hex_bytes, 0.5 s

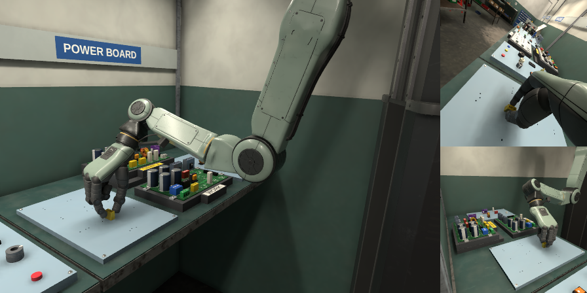R -266 343 675, 0 100 0, -66 0 -75, 4, tips 20 40 149, 21 74 150, 8 53 89, -13 49 79. Camera 370, 1 24 97, 100 -4 0

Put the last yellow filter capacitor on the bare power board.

8077F9813800800800FFF80E8A17D481776F7D58008017D98008007D8
